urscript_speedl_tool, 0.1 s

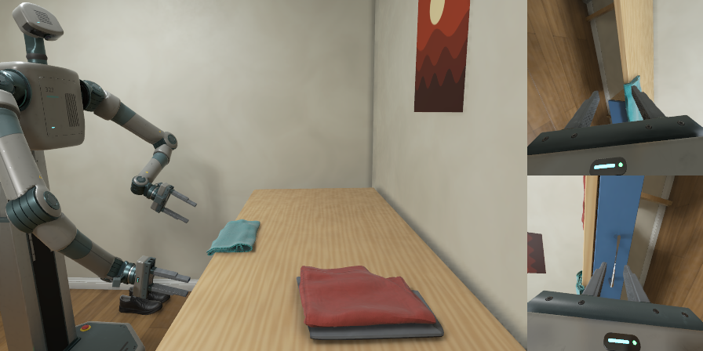R -284 554 1027, 97 22 -11, -22 98 3, 40. L -352 428 1460, 86 50 -10, 50 -86 -6, 76. Base. Camera 1276, -1 18 98, 100 4 0

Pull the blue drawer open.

speedl(in_tool([-0.004, -0.010, 0.110, 0.04, -0.01, 0.01]), a=5) # right
rq_move(175) # right
speedl(in_tool([0.000, 0.000, 0.000, 0.00, 0.00, 0.00]), a=5) # left
rq_move(103) # left
set_base([0.000, 0.000, 0.00])
